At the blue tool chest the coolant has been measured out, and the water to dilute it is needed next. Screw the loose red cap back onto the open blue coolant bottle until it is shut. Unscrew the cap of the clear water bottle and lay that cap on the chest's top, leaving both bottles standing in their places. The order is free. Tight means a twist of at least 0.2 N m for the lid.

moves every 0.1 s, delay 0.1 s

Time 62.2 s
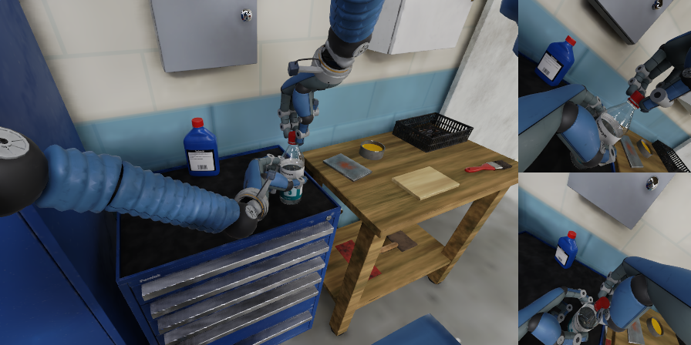C535 R530587423501600500468501595023t526551697i542602700m511597698r482566596e532454309 L528623422580531552555499416065t528471698i542381699m511380699r481431590e424542309

R499497498500443501500r500501497e559524553 Lt500475495
R499498498499441501500
R500498498499441501500r500502498
R501498498499441501500e529550558
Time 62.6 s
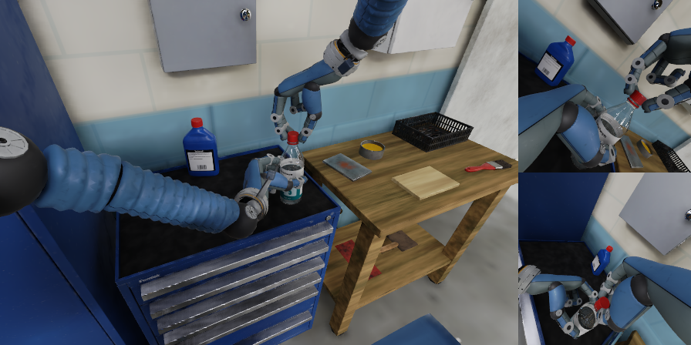C535 R529587423501600501412501548023t526551697i542602700m511597698r482567591e552458323 L528623422580531552555500416064t527471698i542381699m511380700r481431590e423542309

R501498497499442501500
R502498497499442501500
R502498497499442500500
R501498497499442500500e479573548
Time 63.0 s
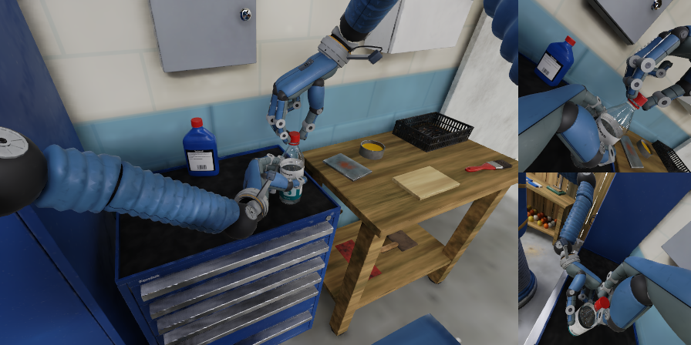C535 R529587423500600501403500478023t526551697i542602700m511597698r482569590e559472339 L528623421579531552555500416064t526471698i542381699m511380700r481431590e423542308

R500497497499442499500
R499497497499447499500
R500498496499455498500e471562527
R500498496499471498500e477548519
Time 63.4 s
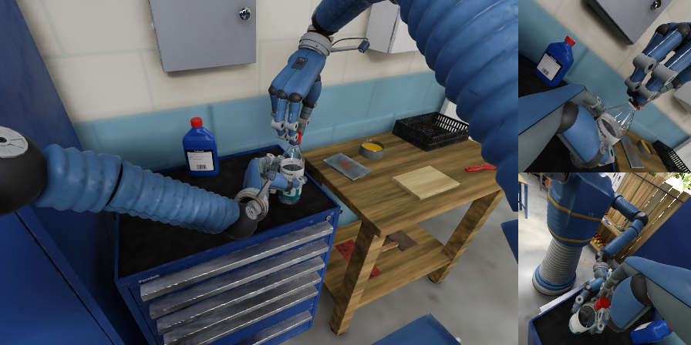C535 R529586423499600501440500420023t526551697i542603700m511597698r482569590e552491350 L528623421579531552555500416064t526471698i542381699m511380700r481431590e423541308

R501496496t503516496m499495498e486534513
R500494496500496499500
R500492496
R500493496 L500498499
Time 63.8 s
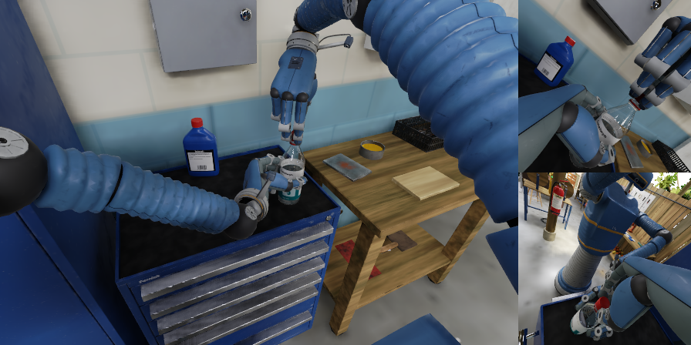C535 R529586423500600500463500407023t526551698i542602700m510597698r482569590e546498353 L528623421580531552555500416064t526471698i542381699m511380699r481431590e423542308

hold
R499497497
hold
L500498498
